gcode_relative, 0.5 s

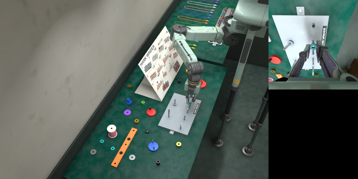R 313 527 72, 0 12 -99, -100 -1 0, 19. Base. Camera 68 1628 1361, 34 -60 -73, -90 -43 -6

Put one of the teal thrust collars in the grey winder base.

G91 G1 X0.1 Y0.5 Z-31.5 A0.0 B0.0 C0.0 S0.0
